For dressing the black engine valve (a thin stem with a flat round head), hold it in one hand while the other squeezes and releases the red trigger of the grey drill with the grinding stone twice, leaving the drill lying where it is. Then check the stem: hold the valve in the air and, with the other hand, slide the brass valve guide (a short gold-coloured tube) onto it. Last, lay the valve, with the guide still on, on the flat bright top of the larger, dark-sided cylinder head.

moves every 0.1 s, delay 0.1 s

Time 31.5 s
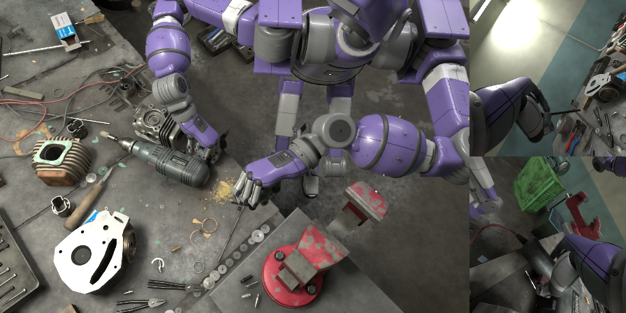C564 R477748370487594469592500460036t515512625i514580625m507544567r490541559e457689463 L507682310466571439581556520000t517464606i519448608m506455563r490457557e617676338

Rt499515498i501484498r500501498
Rt499507500i500493500m500501500r500500501
R500499500t500501500i501500500m500500502
Rt501500500i500501500
R500500499t500501500i500501500
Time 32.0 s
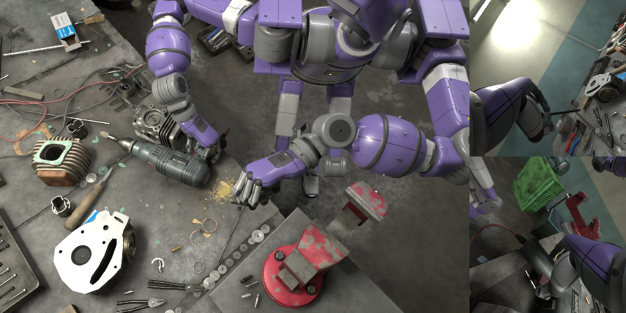C564 R477748370487594469592500460041t516508625i515582626m507545565r490542558e457689463 L507682310466571439581556520000t517464606i519448608m506455563r490457557e617676338

Rt500502500i500501500
Rt499501500i500502500
Rt499496500i500508500m500499504r500499504
Rt499497500i500509500m500500506r500499505
Rt499499500i500505500m500500506r500499506
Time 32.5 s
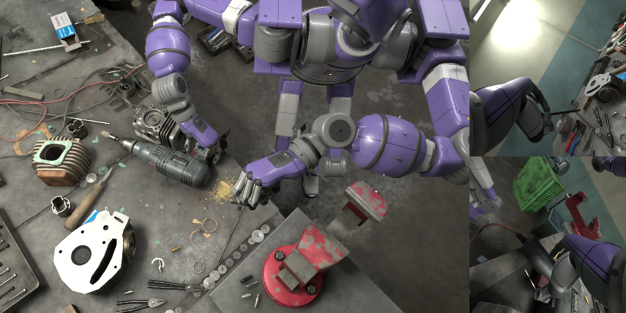C564 R477748370487594469592500460048t516503624i515587626m507544567r490541559e457689463 L507682310466571439581556520000t517464606i519448608m506455563r490457557e617676338

Rt499502500i500498500m500500504
Rm500500503r500500503
hold
Rr500500501
Rt500503500
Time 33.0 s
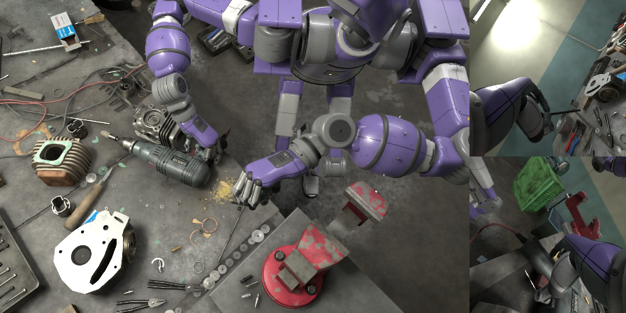C564 R477748369487594469592500460049t515503624i515590626m507544574r490541565e457689463 L507682310466571439581556520000t517464606i519448608m506455563r490457557e617676338

Rt500509500i500494499 Lt501495498
Rt500501500i500490499
Ri500490500
Rt500510500i500495500
Rt502528498i502480499m500500497r500500498
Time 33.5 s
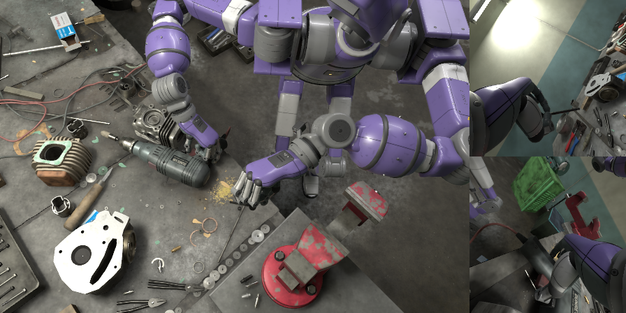C564 R477748369487594469592500460046t515503624i515584625m507544574r490540566e457689463 L507682310466571439581556520000t517463607i519448608m506455563r490457557e617676338

Rt503543492i504466493r500500497
Rt503542491i504461490m500500497
Rt503540489i504458487m500500497r500500497
Ri504457486m500500497r500500497
Ri507458487m500500497
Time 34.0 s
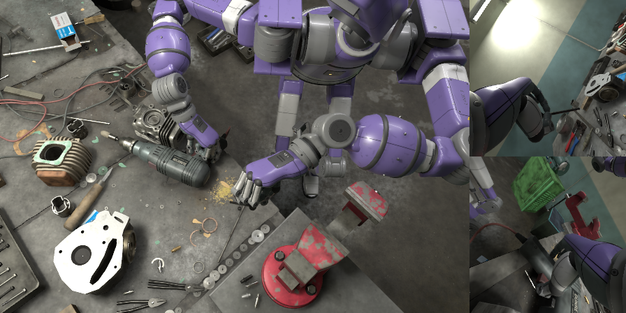C564 R477748370487594469592500460035t514513625i513582625m507544571r490541563e457689463 L507682310466571439581556520000t517463607i519448608m506455563r490457557e617676338

Rt502536490i503462489m500500497r500500497
Rt499539490i491464489m500500497
Rt501544487i489464488m500500497r500501497
Rt505539490i499471493
Rt503527496i500476497m499500500
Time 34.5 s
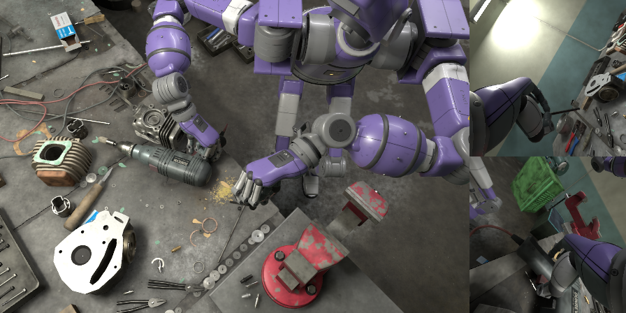C564 R478748370487594469592499460035t514511624i517580625m507544566r490541558e457689463 L507682310466571439581556520000t517463607i519448608m506455563r490457557e617676338

Rt503506502i501495502m500500503r500499502
Rt502486501i499513501m500500506r500499505
Rt501477499i499520499m500500506r500499508
Rt502483498m500500506
Rt501488498i500513497m500500504r500500504
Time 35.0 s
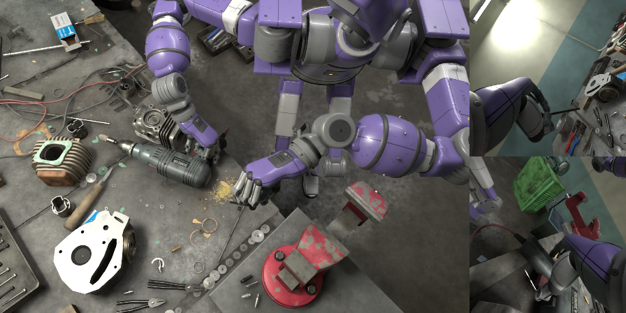C564 R477748369487594469592500460053t515500626i515593627m506544570r490540562e457689463 L507682310466571439581556520000t517463607i519448608m506455563r490457557e617676338

hold
Rt500497499
hold
R501492501e502504504
R501479503
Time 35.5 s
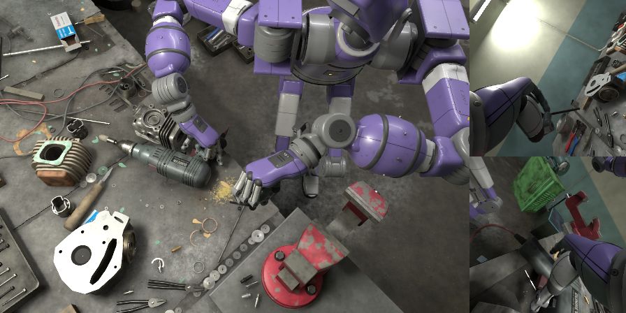C564 R477748369487594469592500460072t515488623i515605624m506544574r490540566e457689463 L507682310466571439581556520000t517463607i519448608m506455563r490457557e617676338

R502471504
R502472504
R501481502
R500491501
hold
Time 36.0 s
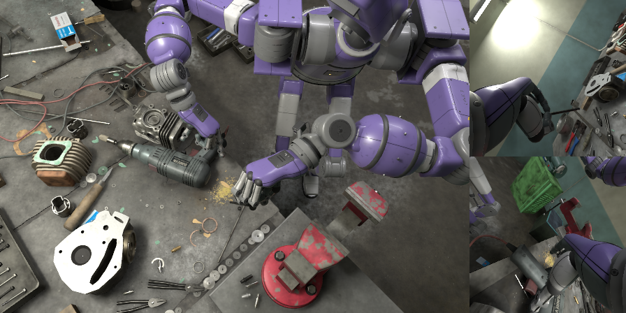C564 R478736371487594469592500460072t515487623i515605624m506544574r490540566e459689466 L507682310466571439581556520000t517463607i519448608m506455563r490457557e617676338

hold
hold
R499491500t500510501i500496501
R498481499t500515502i500490502
R499475494500502499500t500515499i500489501e495500493 Le500499500
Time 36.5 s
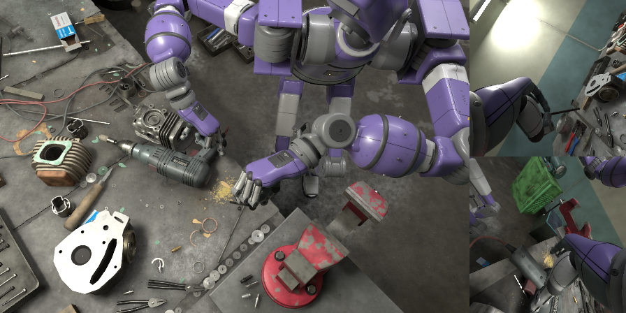C564 R478734371487594469592500460070t515489623i515605624m506544574r490540566e459689466 L507682310466571439581556520000t517463607i519448608m506455563r490457557e617676338

R500475486502504499500t500512494i500487497e488499483
R498481472503507497500t500512487i500489492
R495490461504510496500t501511484i500488485 Lt502495497
R493497455505512495500t501510488i501489485
R492500452505512495500t501512493i501490490
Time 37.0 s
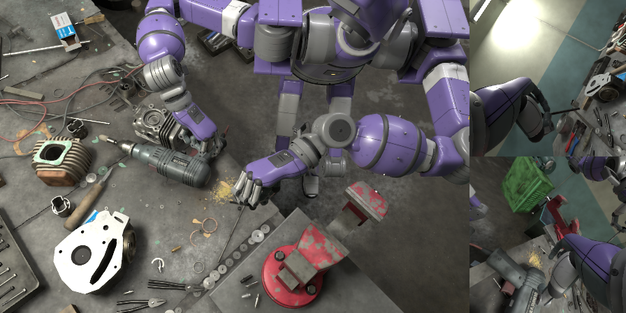C564 R477724361488596474587498451036t516513613i516583617m506544574r490540566e452686454 L507682310466571439581556520000t517463607i519448608m506455563r490457557e617675338

R492502451505512496500i501490496e483498450
R492502449505513496500t500505499i500494499
R491502449505513495500t500501500i500495500
R491502451504512495500t500499500i501496500
R491504451505513496500
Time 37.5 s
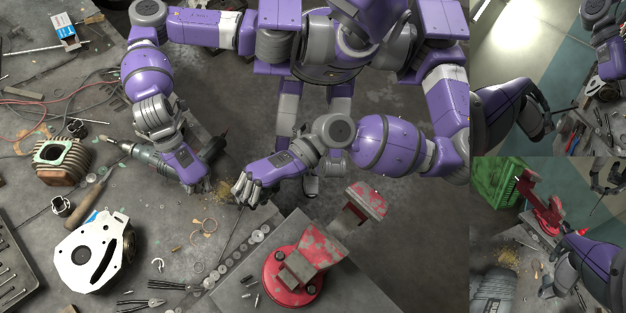C564 R474725335492599487574497433018t517524606i517570607m506544574r490540566e444684427 L507682309466571439581556520000t518463606i519448608m506455563r490457557e617676338

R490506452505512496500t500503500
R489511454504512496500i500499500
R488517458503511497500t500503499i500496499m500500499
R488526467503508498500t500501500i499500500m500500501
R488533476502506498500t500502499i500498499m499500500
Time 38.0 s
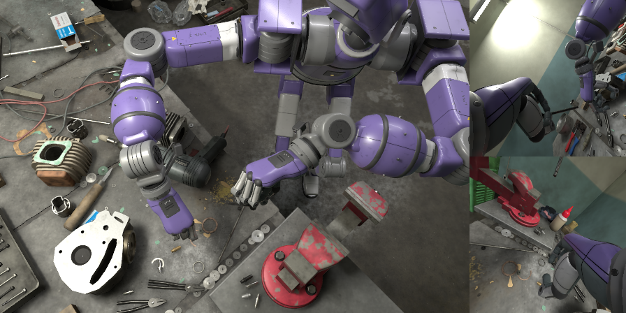C564 R470730310499600498558499418014t517526606i518566607m506544574r490540566e446684403 L507682310466571439581556520000t519463606i519448608m506455563r490457557e617676338

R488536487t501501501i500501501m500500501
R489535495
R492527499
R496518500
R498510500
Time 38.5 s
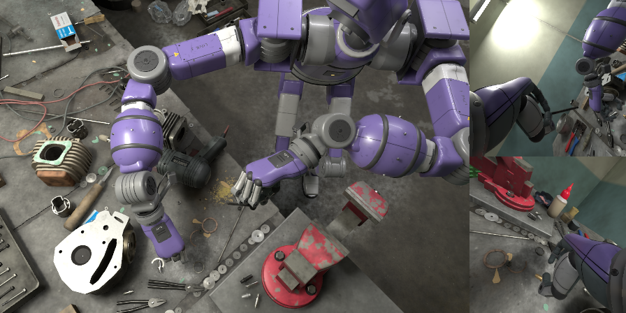C564 R465746303501600500553500415012t518528607i518566608m506543575r490540566e448689395 L507682310466571439581556520000t519463606i519448608m506455563r490457557e617676338

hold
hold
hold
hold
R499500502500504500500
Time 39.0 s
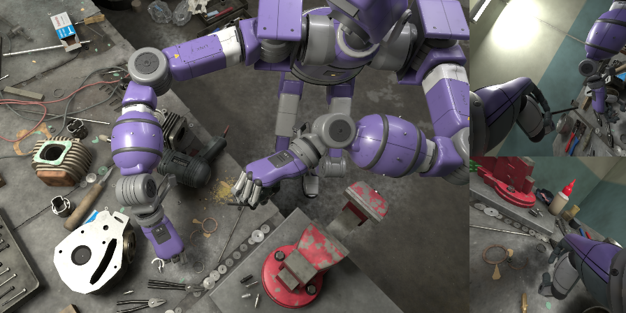C564 R464749303500600500553500415012t518528607i518566608m506543575r490540566e448690395 L507682310466571439581556520000t519463606i519448608m506455563r490457557e617676338

R498500504500508500500
R498500506500512500500
R498500508500515500500
R497500509500517500500 Lt499495497
R496500509500518500500
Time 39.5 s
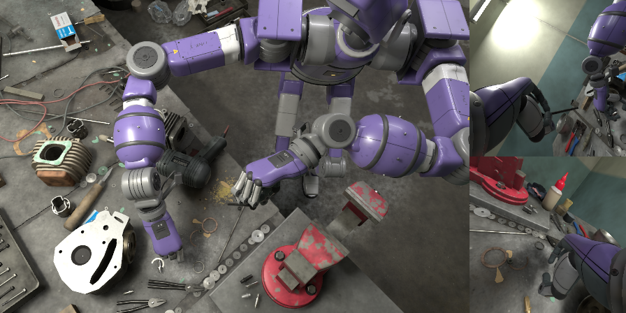C564 R464749306500600500539500408012t518528607i518566608m506543575r490540566e447689400 L507682310466571439581556520000t519463606i519448608m506455563r490457557e617676338

R497500509500519500500
R498500509500519500500
R497500509500519500500
R497500509500519500500
R497500509500519500500
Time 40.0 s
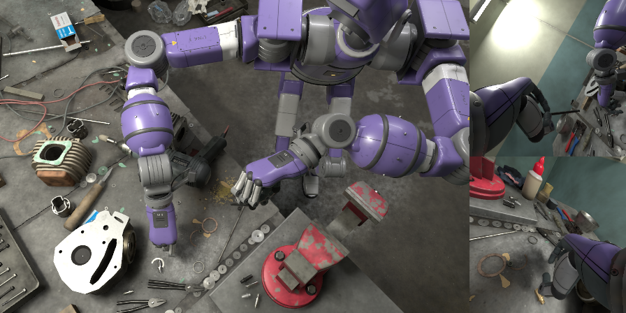C564 R462749310500600500506500400012t518528607i518566608m506543575r490540566e445687407 L507682310466571439581556520000t517463606i519448608m506455563r490457557e617676338

R497500509500519499500
R497500509500519499500
R497500508500519500500
R497500508500518500500
R497500507500515500500
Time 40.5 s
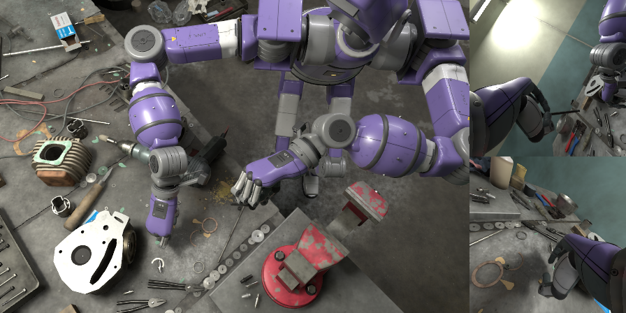C564 R460749315500600499472500404012t518528607i518566608m506543575r490540566e445687410 L507682310466571439581556520000t517463606i519448608m506455563r490457557e617676338

R498500505501511500500
R499500504501508500500
R500500502500504500500
hold
hold
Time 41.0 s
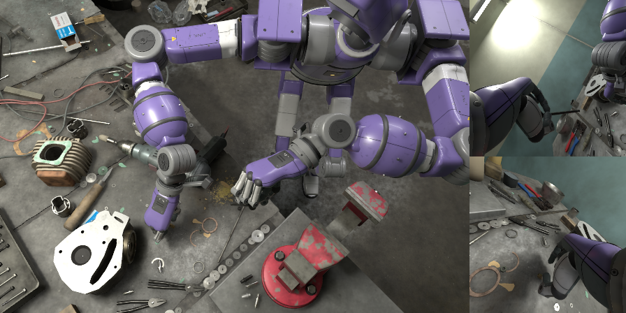C564 R459749318500600500454500411012t518528607i518566608m506543575r490540566e445687410 L507682310466571439581556520000t517463606i519448608m506455563r490457557e617676338

R500505502500500500500t500503500i500497500
R499511505500501500500t500504499i500497499m500500499
R499514506t500502500i500498500m500500499
R499513504t500503498i501497498
R500511502t500506497i501493497m500500497r500500497
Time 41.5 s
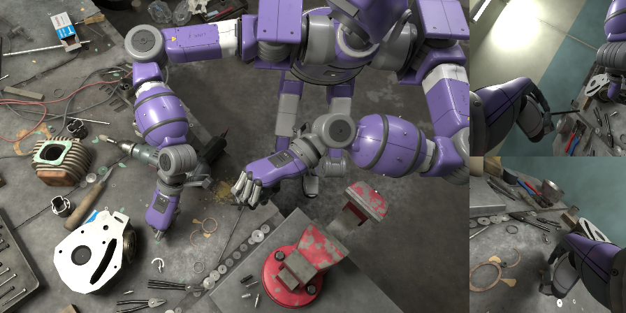C564 R459752319500600500454500411008t518530606i518564608m506543574r490540566e444687411 L507682310466571439581556520000t517463606i519448608m506455563r490457557e617676338

R500510501t500499500i500499500m500500501r500500501
R500506500t500498501i500502501r500500501
Ri499504502
hold
hold
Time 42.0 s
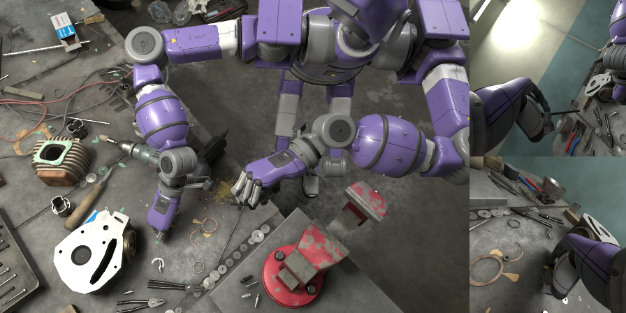C564 R458756320500600500454500411007t518531606i518563607m506543574r490540566e445688410 L507682310466571439581556520000t517463606i519448608m506455563r490457557e617676338

Rt500504500i501495500
hold
Rt500504500i501495500
Rt500503500i500495500
Ri500495500
Rt500497500i500499500
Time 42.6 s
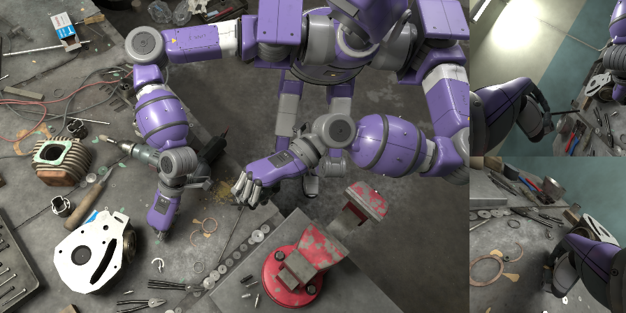C564 R459756319500600500454500411000t518535606i518557608m506543574r490540566e445688410 L507682310466571439581556520000t517463606i519448608m506455563r490457557e617676338

Rt500500498i500497497m500500499r500500499
Rt501502498i501497497m500500497r500500497
Rt500504498i501496498
Rm500500497r500500497
Rt500504499i501495499m500500497r500500497
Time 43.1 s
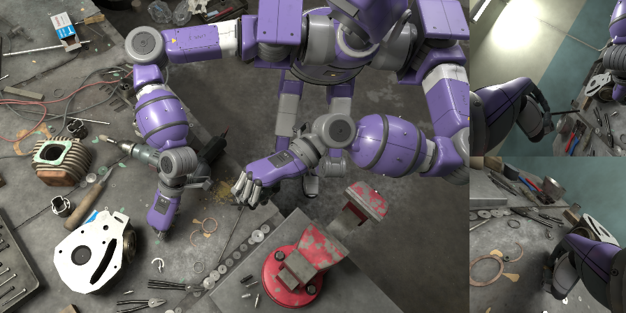C564 R459756320500600500454500411000t518535605i519556607m507543572r490540563e445688410 L507682310466571439581556520000t517463606i519448608m506455563r490457557e617676338

Rt500505499i501495498m500500497
Rt500506498i501494497m500500497r500500497
R500498500t501507497i501493496m500500497
R500494500t501508496i501492496m500500497r500501497
R501487501
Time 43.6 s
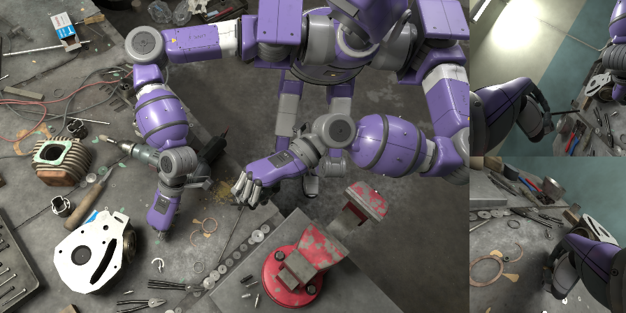C564 R459755320500600500454500411000t518535606i519555608m507544567r490540559e445688410 L507682310466571439581556520000t517463606i519448608m506455563r490457557e617676338

R503480502m500500497r500501498
R506470503
R509461504501500499500m500501498r500501498
R513457504501500494500
R517458503502499488500
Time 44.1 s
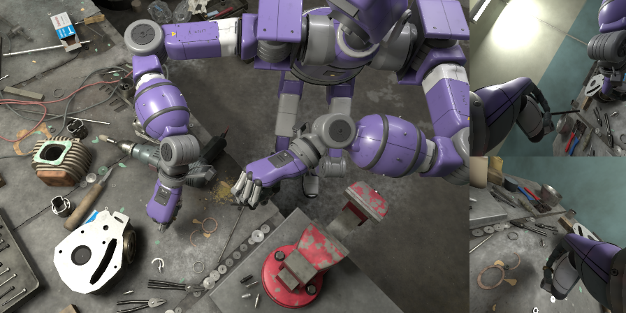C564 R462741321501600500454501411000t518535606i519555608m507544564r490542556e444686413 L507682310466571439581556520000t517463606i519448608m506455563r490457557e617676338

R519465501503499484500
R520472499503499482500
R518479498503499481500
R517482498504499481500
R517485498503499481500
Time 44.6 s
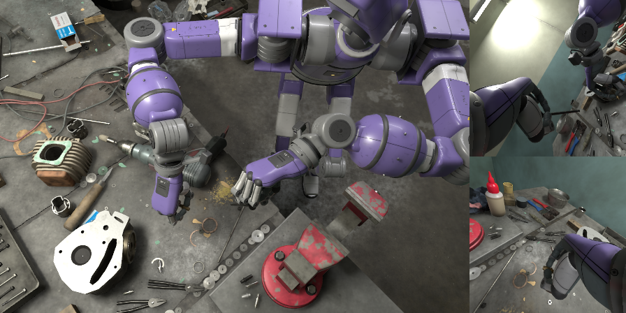C564 R472725322531595506458519411000t518535606i519555608m507544563r490542556e444684413 L507682310466571439581556520000t517463606i519448608m506455563r490457557e617676338

R517487498503499481500
R516488499503499481500
R516488498503499481500
R516488498503499481500
R516488498503499482500
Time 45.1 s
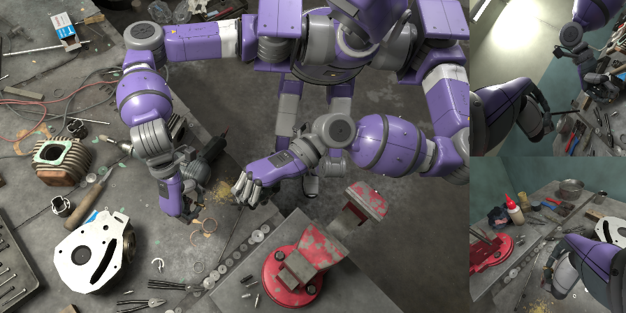C564 R483717322561578513470538413000t518535606i519555608m507544563r490542556e444684410 L507682310466571439581556520000t517463606i519448608m506455563r490457557e617676338

R517487498503499482500
R518486497503498482500
R518484495502499484500
R518481494502500488500e501497490
R516481493501500493500e501496490
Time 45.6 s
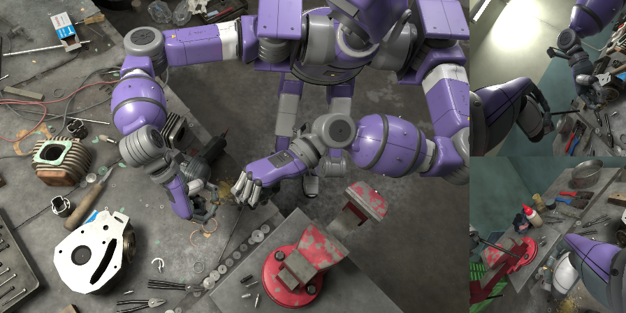C564 R493708320581555518485550415000t518535606i519555608m507544563r490542556e445684406 L507682310466571439581556520000t517463606i519448608m506455563r490457557e617676338

R511483494e502497489
R507489496e501498492
R503494498
hold
hold
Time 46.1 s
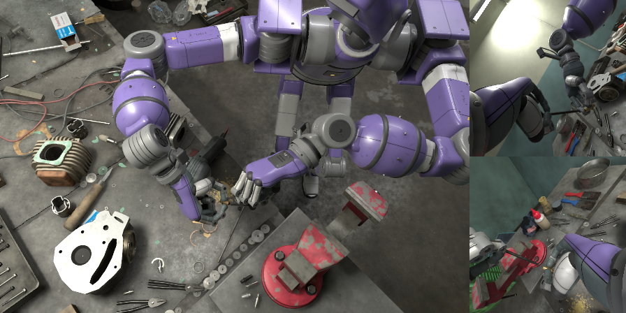C564 R497702318583552519487551415000t518535606i519555608m507544563r490542556e446683402 L507682310466571439581556520000t517463606i519448608m506455563r490457557e617676338

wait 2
R500498499
R500496499501501499500t501507497i502492494m500501499r500501500
R501495498501502498500
R501496498500502498500
R501497499
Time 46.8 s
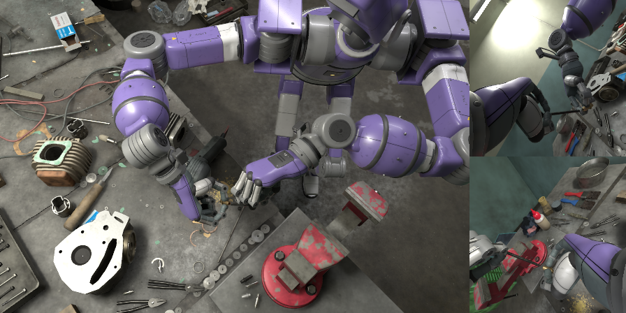C564 R498701318584550518487552416000t518535606i521555608m507545563r490543556e446683402 L507682310466571439581556520000t517463606i519448608m506455563r490457557e617676338

hold
R501499500
R500499499
R500499499
hold
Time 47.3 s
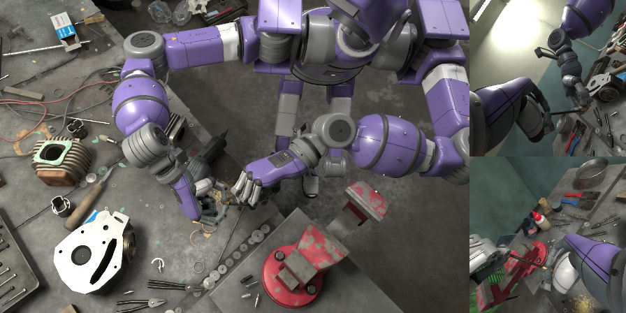C564 R498700317585550517487552416000t518535606i521555607m507545562r490543556e446683402 L507682310466571439581556520000t517463606i519448608m506455563r490457557e617676338

hold
R501500501502500503500
R501499501504500505500
R502498500503500504500
R501499499
R501499499
